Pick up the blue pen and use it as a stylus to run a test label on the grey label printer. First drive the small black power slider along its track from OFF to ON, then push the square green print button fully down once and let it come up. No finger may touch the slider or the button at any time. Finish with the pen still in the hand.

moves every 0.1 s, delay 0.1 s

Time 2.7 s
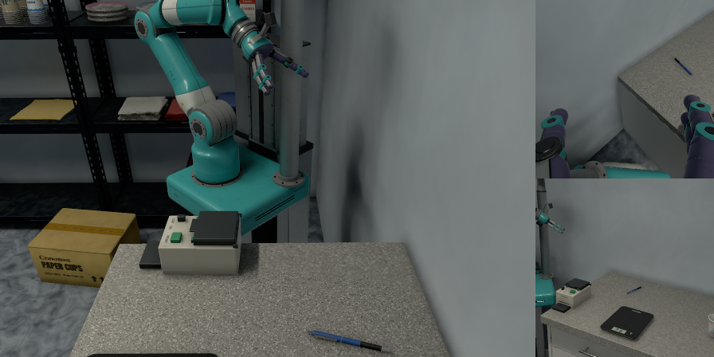C532 R510578474563556446435499424106t500437622i510562623m490562623e427565547

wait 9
R500500498499500501500t500501500i500499500m500499500
R502503490493499505500t500509500i500491500m500491500
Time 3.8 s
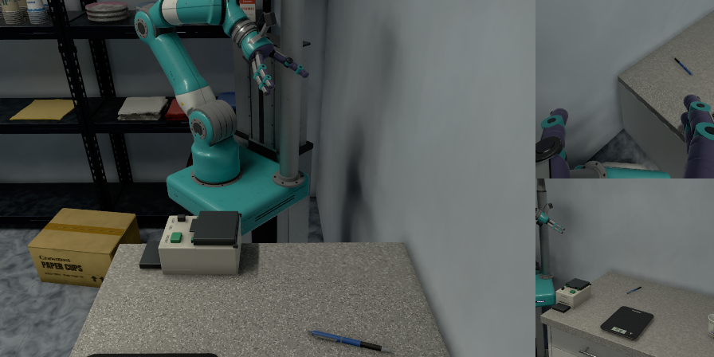C532 R510578474562556445435498424106t500437622i510562623m490562623e427565546

R504507479486497511500t500512500i500488500m500488500
R506513467479495518500t500511500i500489500m500489500
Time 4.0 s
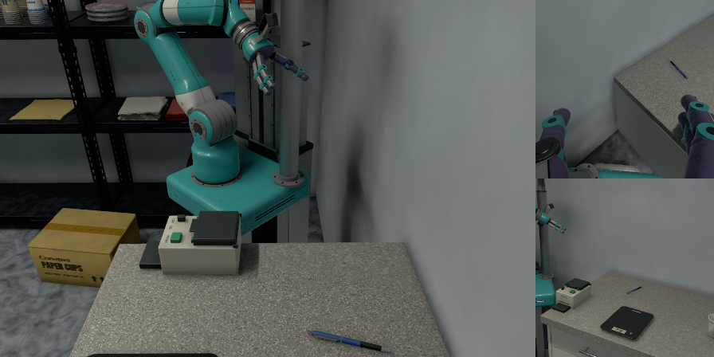C532 R511580470560555441437486423096t500444623i510555624m490555624e428563545

R507517459474494523500t500508499i500490499m500490499
R508519455472492526500t500507500i500489497m500489497
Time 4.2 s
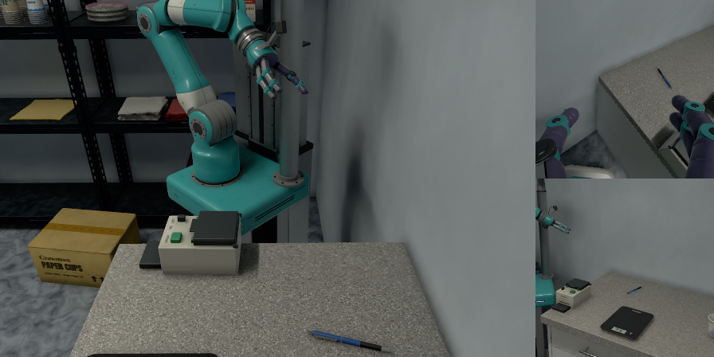C532 R512582464555554436442469424087t500449623i510550624m490550624e430561543

R508521453473490527500t500506500i500489494m500489494
R508523452476488528500t500506498i500487488m500487488
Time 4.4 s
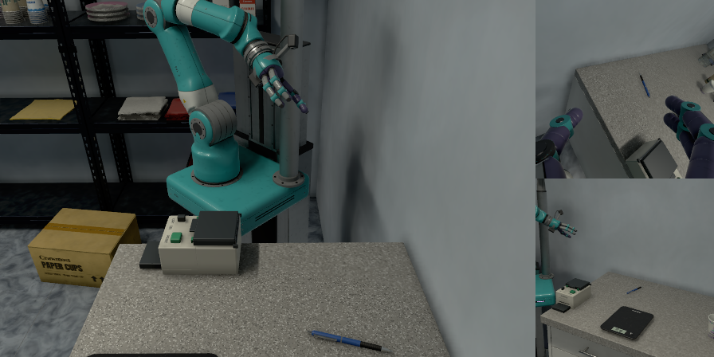C532 R514587452548550428460440431073t500453623i510541621m490541621e440555538

R508524452478486528500t500507495i500488488m500488488
R507525452481483527500t500507492i500489491m500489491
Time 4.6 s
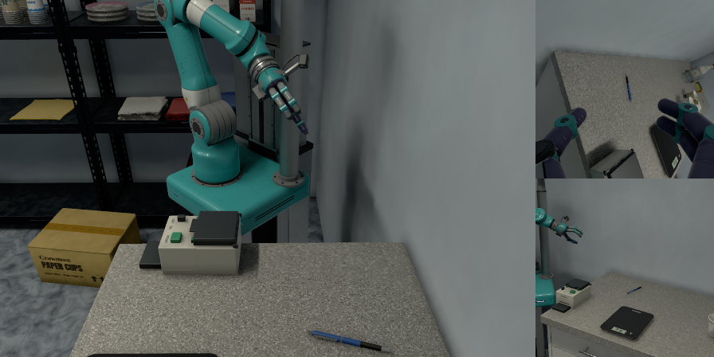C532 R516592442545548425480423439060t500458621i510532613m490532613e448550533

R506525453484481525500t500509490i500490496m500490496
R505525453487480523500t500511490i500491499m500491499
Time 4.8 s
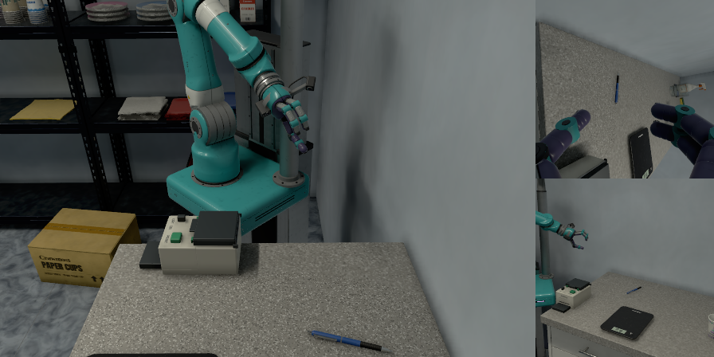C532 R518598432547548426503415447049t500463615i510527609m490527609e457547525

R505525454489478522500t500509493i500495500m500495500
R506526454491475521500t500507496i500496500m500496500
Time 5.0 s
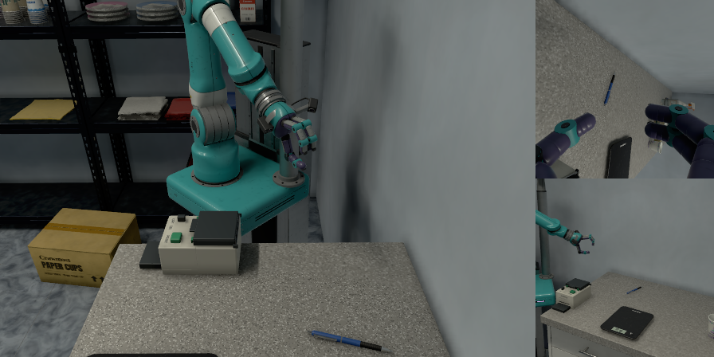C532 R519603422550550430525414456038t500470609i510522609m490522609e464546515

R506527454492472520500t500505499
R506528453492470519500t500505500
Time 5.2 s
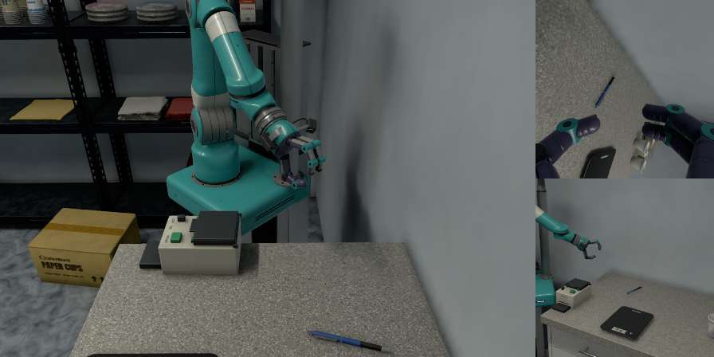C532 R521609413556555437545417467033t500473608i510521609m490521609e469547503

R506528454491468518500t500506500
R505528457491468518500
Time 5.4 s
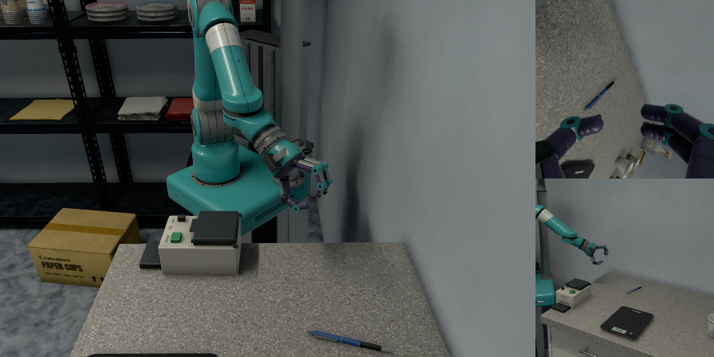C532 R522615404561559448561423484030t500476608i510520609m490520609e471551489

R505527460491469518500
R505525464491471517500
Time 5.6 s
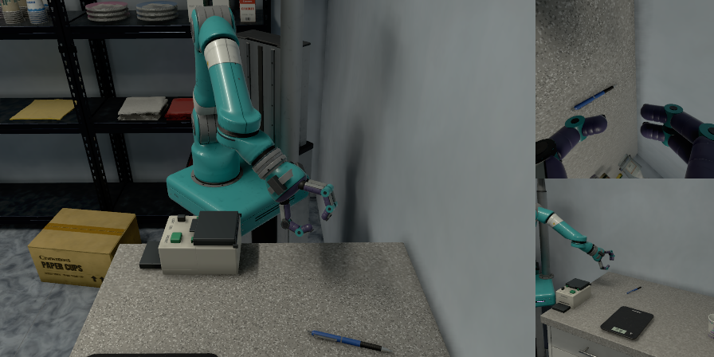C532 R523620398564563456570429499028t500478608i510520609m490520609e472554483

R505523467490472516500
R504521470489474516500
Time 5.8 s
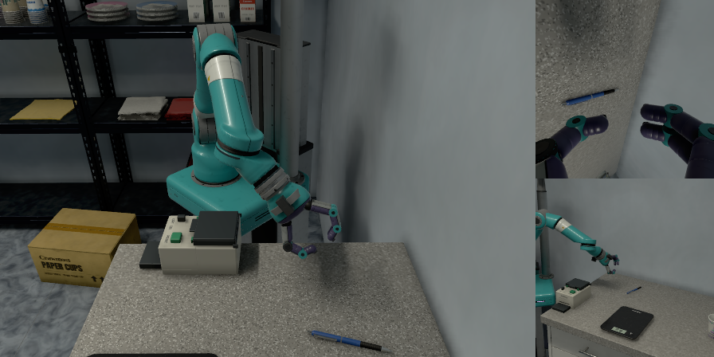C532 R524626389564570467577441524027t500479608i510520609m490520609e475564468

R504520471489476516500
R505519473489478516500
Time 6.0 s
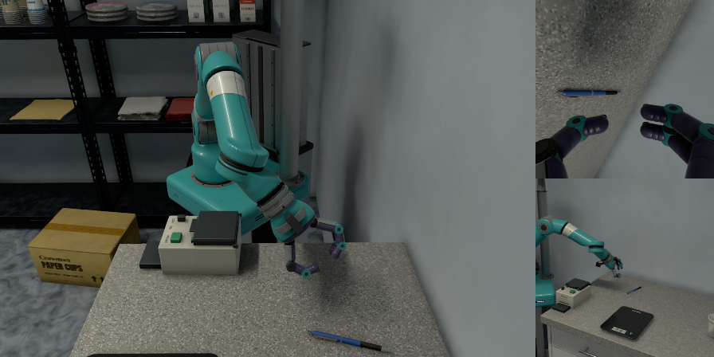C532 R525631383560575473577453542027t500479608i510520609m490520609e477571460

R505518475488480516500
R505516477488481516500
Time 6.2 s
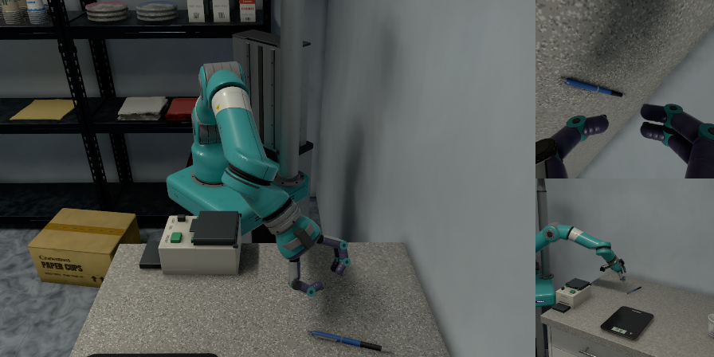C532 R526635378555580476575466557027t500479608i510520609m490520609e479579454

R505515478488483516500
R504513482489487513500
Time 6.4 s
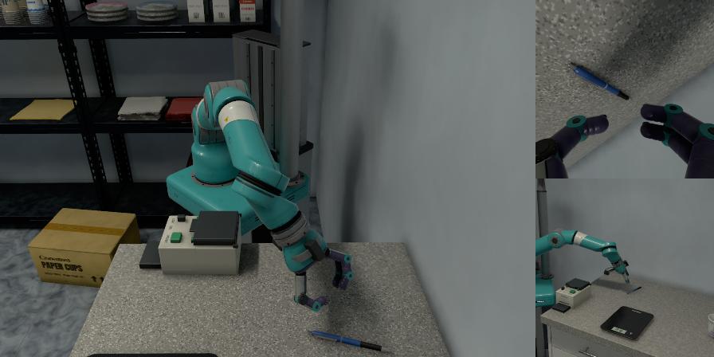C532 R527639373548584476569479569027t500479608i510520609m490520609e482587450

R503509487492492510500
R501504494495496505500
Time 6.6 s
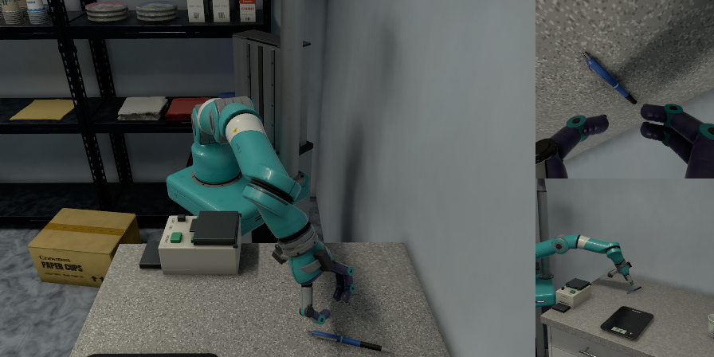C532 R527641371545586475566487574027t500479608i510520609m490520609e483590449

R500501497
hold
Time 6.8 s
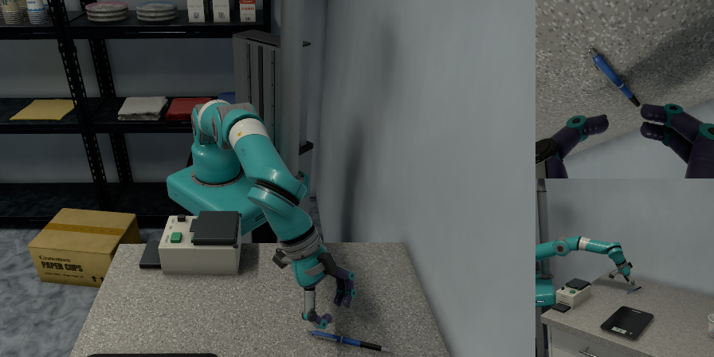C532 R527641370543586474565491576027t500479608i510520609m490520609e484593448

R500499500500500500500
hold
hold
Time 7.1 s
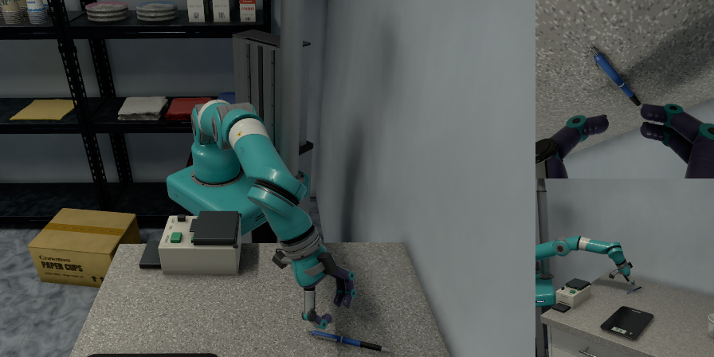C532 R527641370543586474565491576027t500479608i510520609m490520609e484593448

R502515496
R504530492
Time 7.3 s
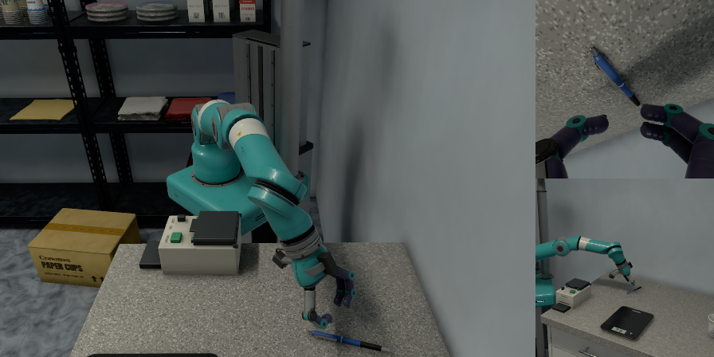C532 R527643369543587474565491576027t500479608i510520609m490520609e484595447

R505533492
R505524495t500502500i500496500m500496500
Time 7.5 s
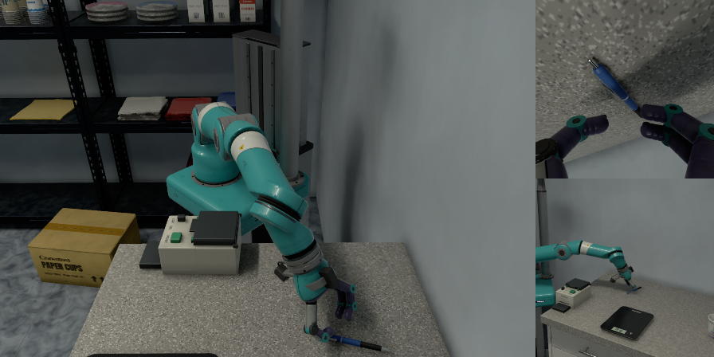C532 R528650367543587474565491576027t500479608i510520609m490520609e485601445

R503515499t500503500i500495500m500495500
R501510500t500503500i500495500m500495500
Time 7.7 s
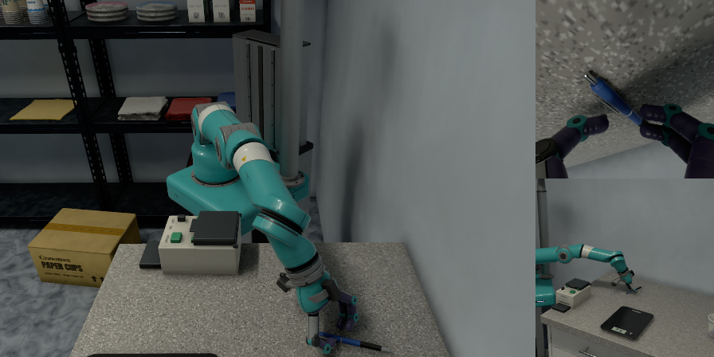C532 R529654367543587474565491576023t500480608i510518609m490518609e486604445

Rt500504500i500495500m500495500
Ri500495500m500495500
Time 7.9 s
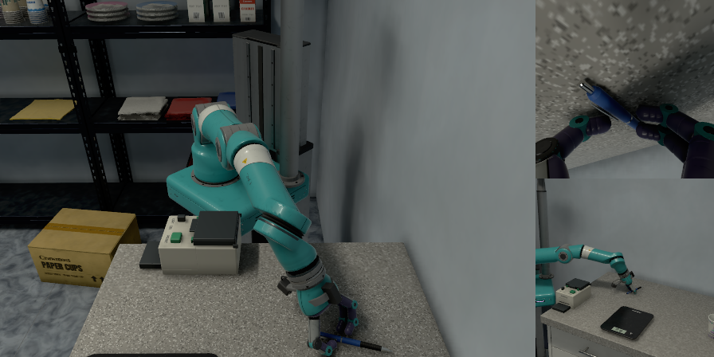C532 R529654367543586473565491576019t500482608i510516608m490515609e486603445

Rt500503500m500495500
Rt500504500i500496501m500495500
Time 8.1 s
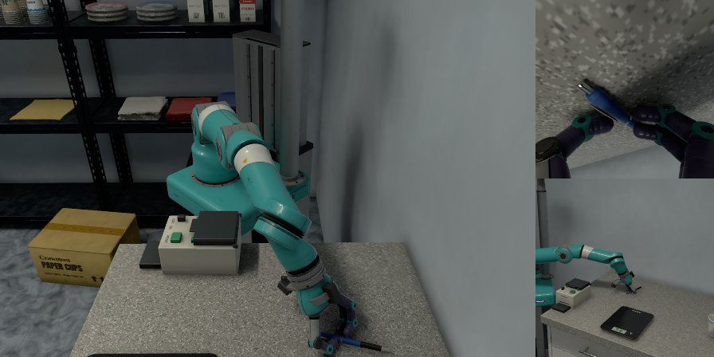C532 R529654367543586474565491576015t500484608i510514608m490512609e486603445

Rt500504500i500496501m500495500
Rt500504500i500496501m500497500
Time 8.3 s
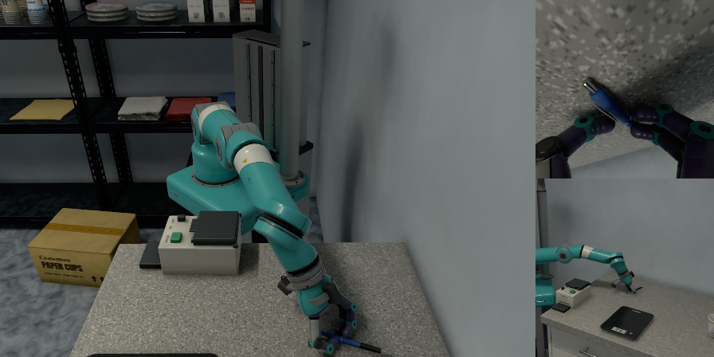C532 R529654367543586474565491576011t500486609i510512608m490510610e486603445

Rt500499500i500496501m500500499
Ri500496501
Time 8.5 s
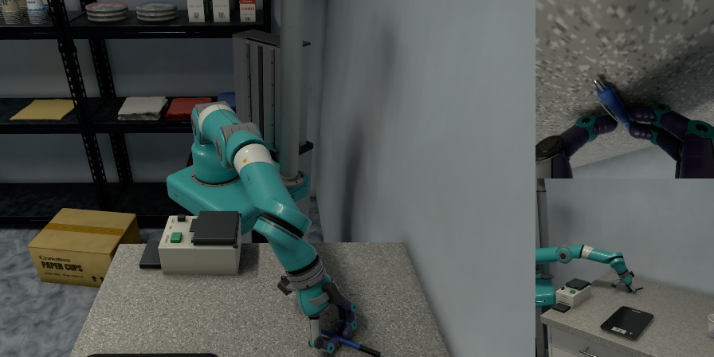C532 R529654367543586473565491576009t500486609i510510608m490510610e486603445

R499502499500499500500i500496501m500500499
R496501501500498500500i500496501
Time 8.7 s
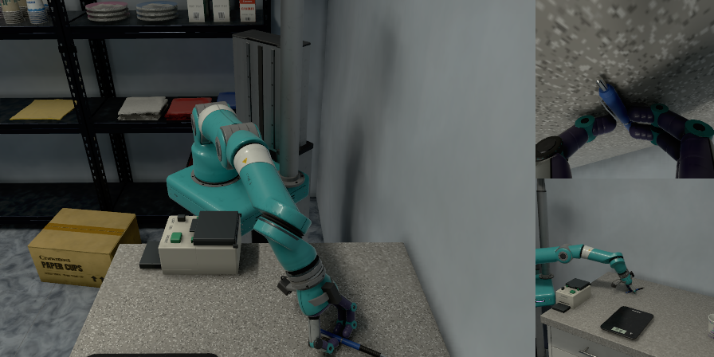C532 R529654367543586474564491576010t500485609i510508608m490510609e486603445

R491499504500495500500i500496501
R482497509500490500500t500502499i500501501
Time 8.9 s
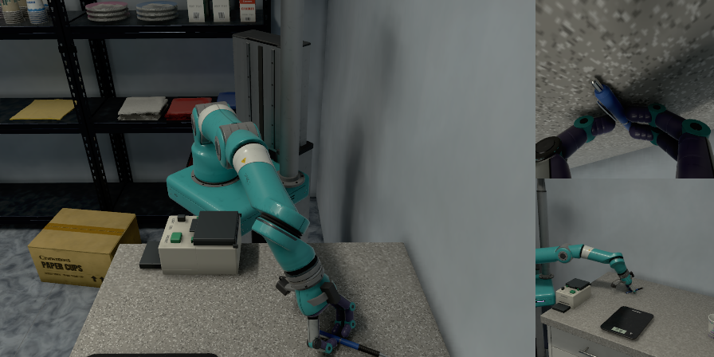C532 R528654368544586475562491578009t500484609i510506609m490510609e485601445

R473496514500486500500t500509496i500497498m500495498
R469496517500484500500t500514492i500493494m500491495
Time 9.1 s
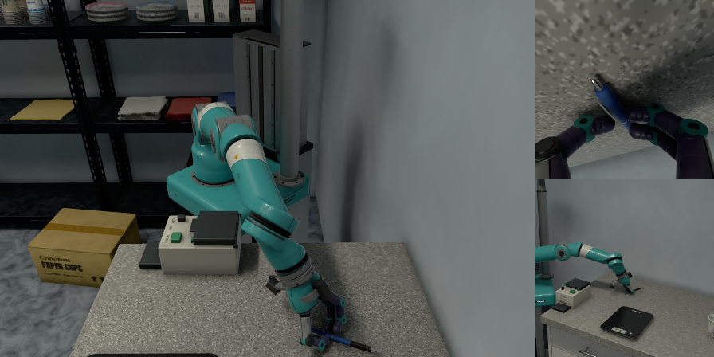C532 R523654371546586479554491583008t500486608i510507609m490509609e481596446

R468497518500483500500t500516490i500488492m500488493
R469498517500483500500t500513492i500486489
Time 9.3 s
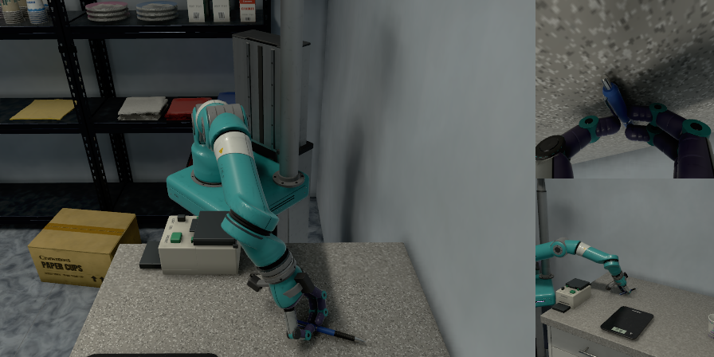C532 R516653375548586484544492589001t500491606i510510610m490503605e477591447

R469499517501483500500i500482488m500493497
R469500517501482501500t500512494i500480487
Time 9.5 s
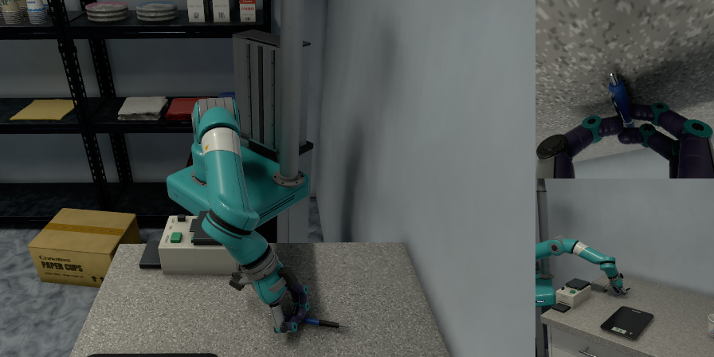C532 R510653378550586490533492594000t500492606i510510610m490500604e473589447

R470501517500482501500i500480486
R470502517500483500500i500479485m500495498
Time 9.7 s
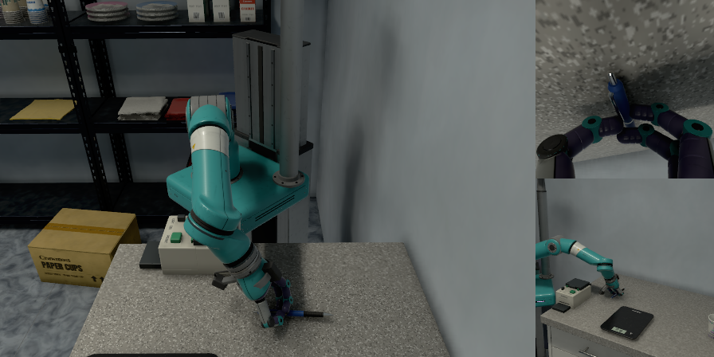C532 R503653382550587497520492598000t500492607i510510611m490499605e470588448

R471502517501484500500
R478503513501487500500t500513492i500478484
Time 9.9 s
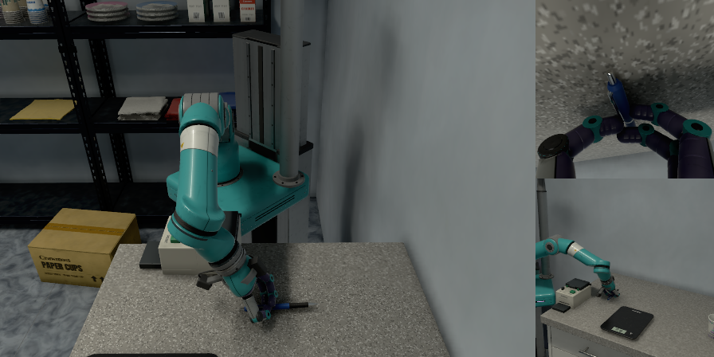C532 R499653385550586501512492599000t500492607i510510611m490499605e468587448

R485504509500491500500t500510494i500483488
R493504505t500504498i500494497m500499499
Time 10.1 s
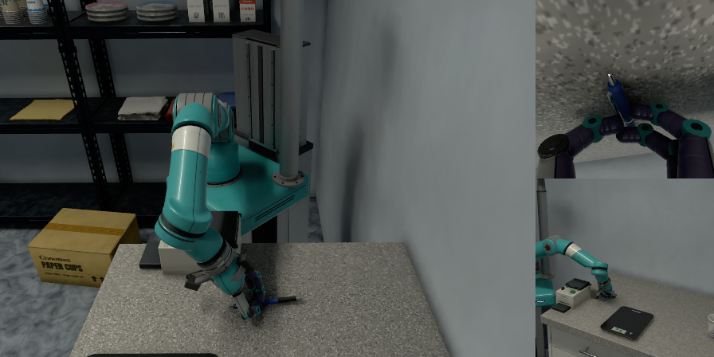C532 R494654388550586506502492600000t500492607i510510611m490498605e465587448

R497505502501498501500t500499500i500501500m500501500
Rt500498500i500502500m500503500
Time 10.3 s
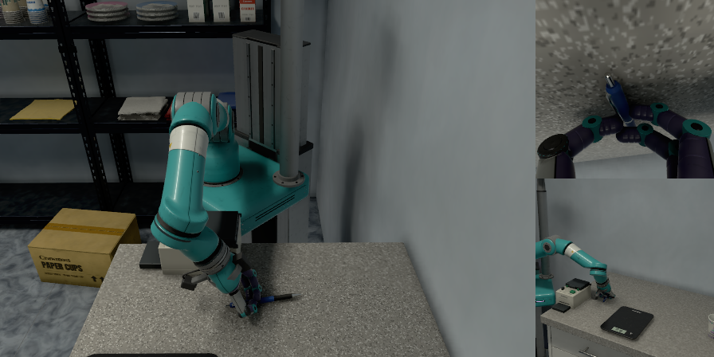C532 R494654388550586507500492600000t500491607i510510611m490499605e465587448

Rt500497500i500504501m500504500
Rt500496500i500506501m500505500
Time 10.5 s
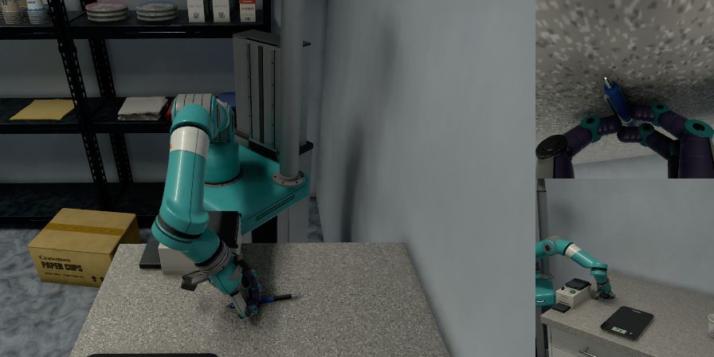C532 R494654388549587508500491600002t500489608i510510609m490501605e465588447

R500502500t500488501i500512501m500516502
R500498500t500487501i500513501m500515503
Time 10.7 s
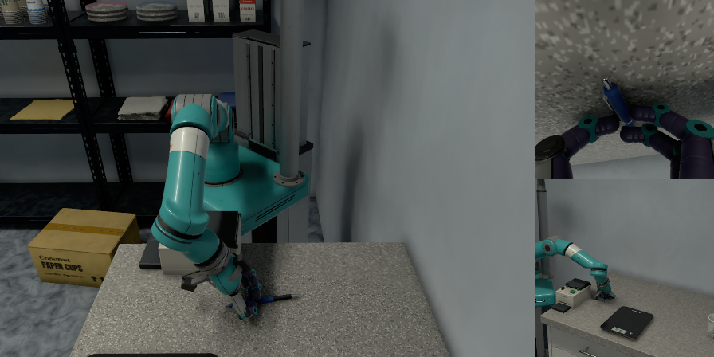C532 R493654388549587508500491600009t500486608i510512608m490505606e465588447

R500492500500500501500t500493501i500513501m500513503
R501489499498498506500t500499500i500506500m500507502
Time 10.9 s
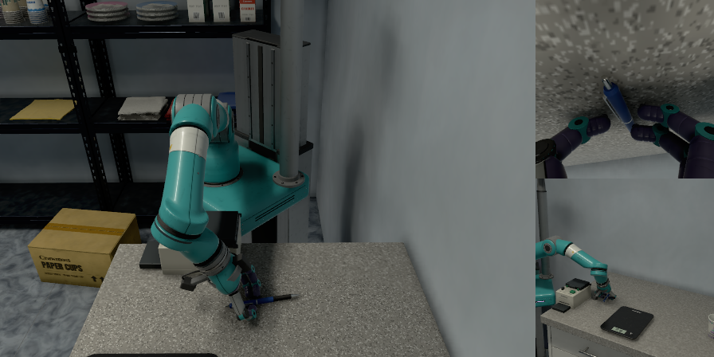C532 R493653388549587508500491600026t500478608i510521610m490515608e465587448

R503488500496495512500t500502500i500499500
R506488501495493516500t500502500i500496500m500502501
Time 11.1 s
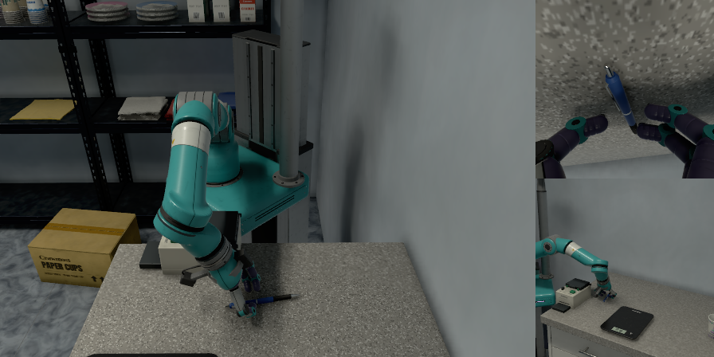C532 R493651388542591507497494600027t500479608i510523609m490517609e467586449

R508487501495491519500
R511489501495491521500t500501500
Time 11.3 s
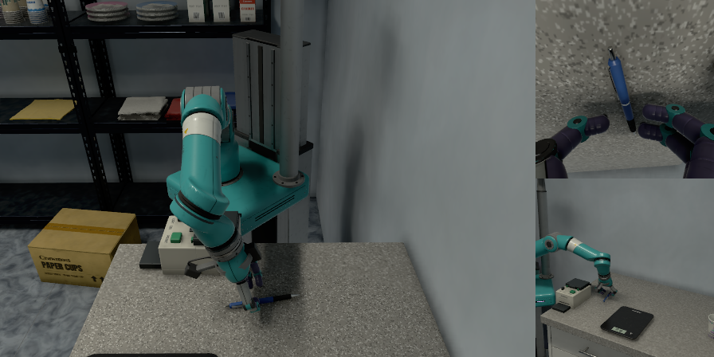C532 R495648388529596506492496600025t500480608i510520609m490518609e471584450

R513491502494491521500
R512493502495493518500i500499500
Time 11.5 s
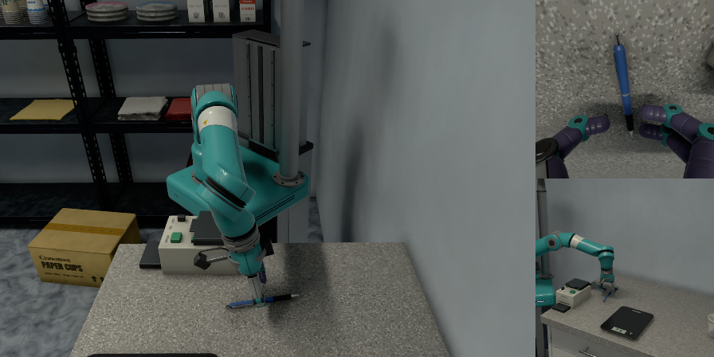C532 R497646389514599503485499599024t500480608i510519609m490518609e477583451

R510496502496494514500
R506499501498497508500
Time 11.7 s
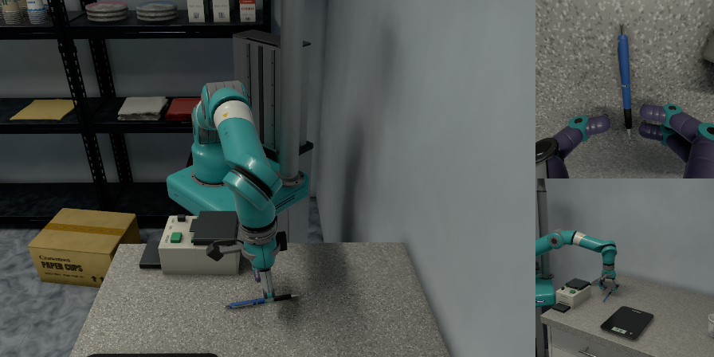C532 R499645389503600501481500598024t500480608i510519609m490518609e481583452

R502500501499499503500
hold
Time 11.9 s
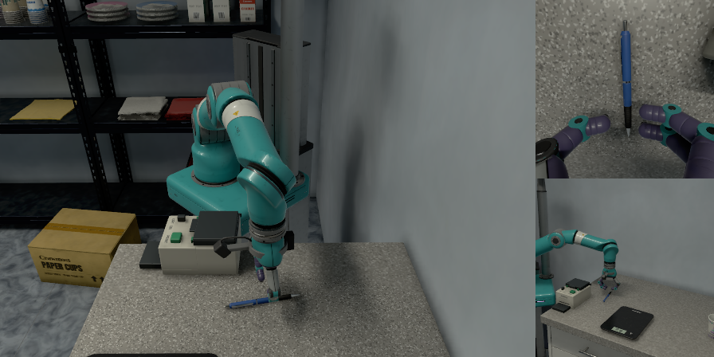C532 R500645389500600500480500598024t500480608i510519609m490518609e482583452

hold
R500510502
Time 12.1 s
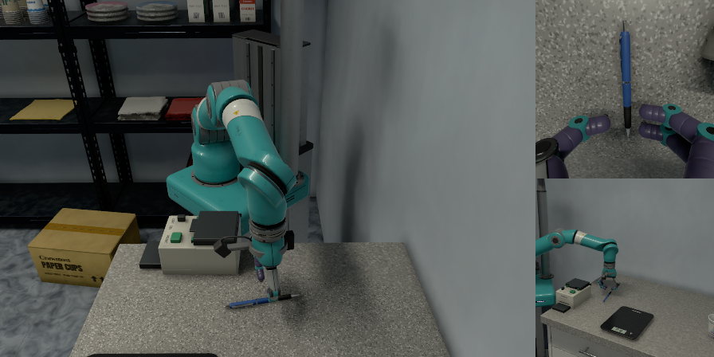C532 R500645389500600500480500598024t500480608i510519609m490518609e482583452

R501519503500501500500
R501522502
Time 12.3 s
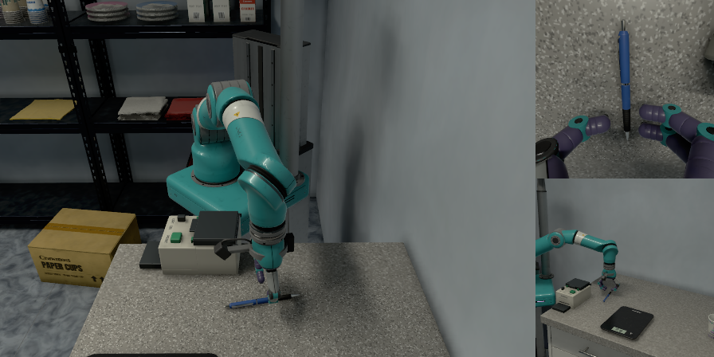C532 R500649390500600500481500598024t500480608i510519609m490518609e482583452

R500521501t500504500i500496500m500496500
R500516500t500505500i500495500m500495500
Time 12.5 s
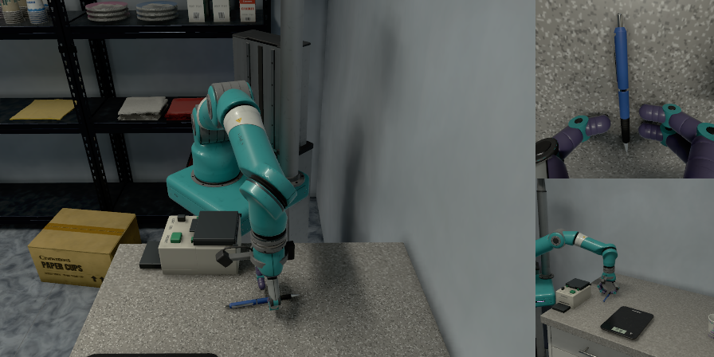C532 R500654390500600500481500598023t500481608i510518609m490518609e482584452

R500509500i500495500m500495500
R500504500t500503500i500495500m500495500
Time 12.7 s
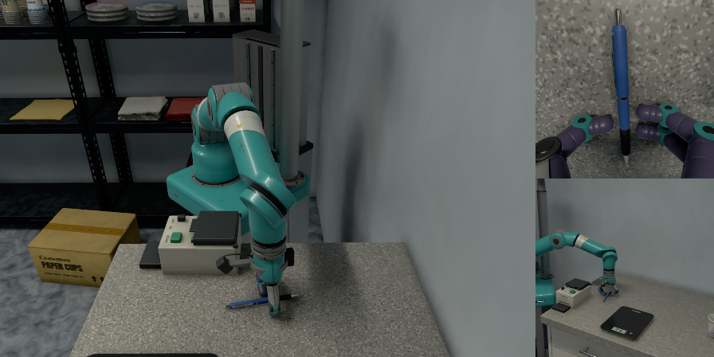C532 R500656390500600500481500598016t500484608i510515609m490514609e482584452

Rt500503500i500495500m500495500
Ri500495500m500495500
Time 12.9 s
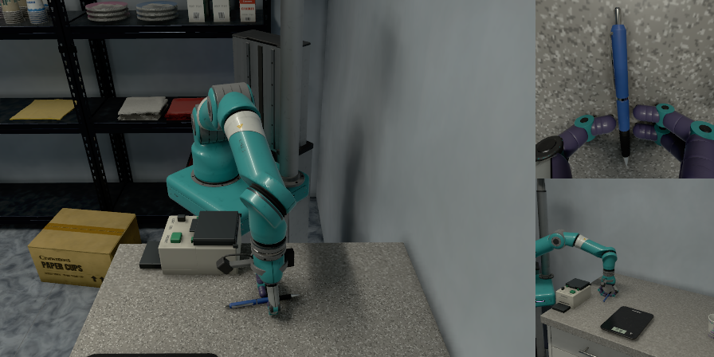C532 R500656390500600500481500598013t500485608i510513609m490513609e482584452

Rt500503500i500495500m500495500
Rt500503500i500495500m500495500
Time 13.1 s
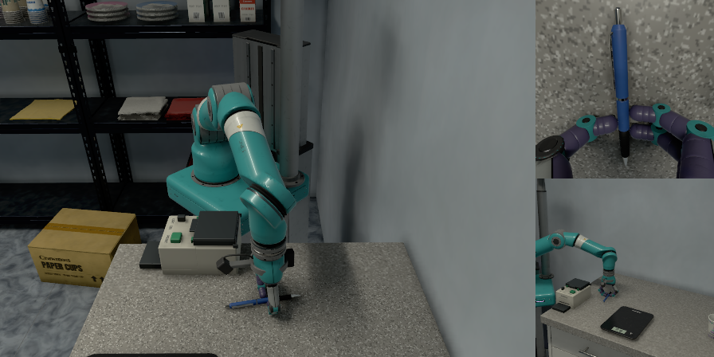C532 R500656390500600500481500598008t500487608i510510609m490509609e482584452

Rt500499500m500498500
Rt500505497i500497498m500497498
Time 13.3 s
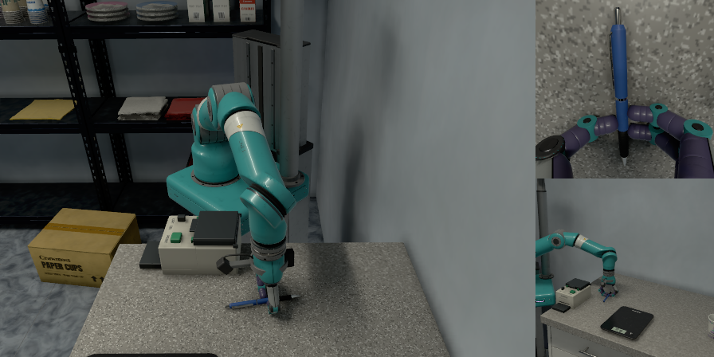C532 R500656390500600500481500598006t500487608i510508609m490508609e482584452

Rt500511493i500493495m500492495
R500500499t500516489i500489492m500489492
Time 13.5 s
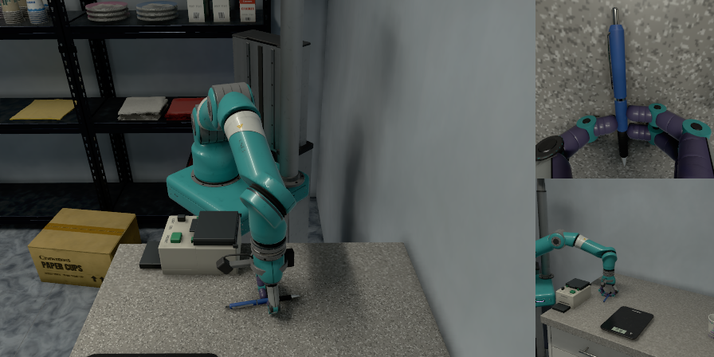C532 R500656390500600500481500598005t500488607i510508608m490507608e482584452

R499489499498500499500t500514490i500489493m500489493
R498476499496500497500t500514491i500488493m500487493
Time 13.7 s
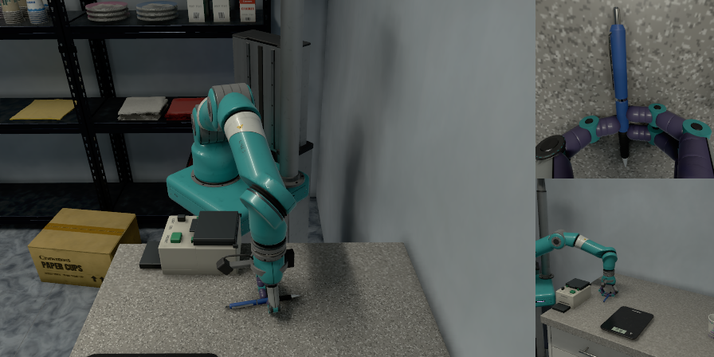C532 R500654390501600499481501598003t500490606i510508608m490507608e482583452

R497461500493500494500
R495451500490500491500
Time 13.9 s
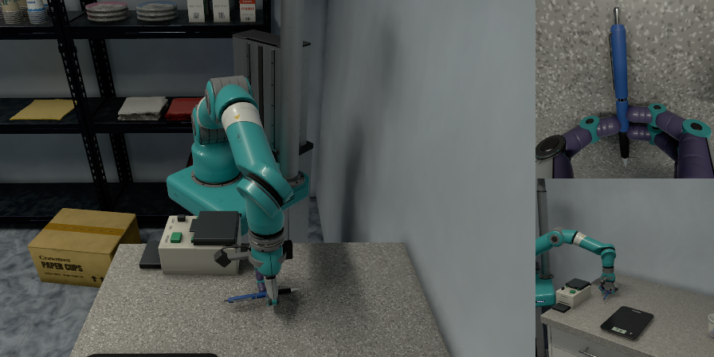C532 R499647389505600494481507598003t500490607i510507608m490507608e480578455

R492447502487499487500
R489448505485499485500
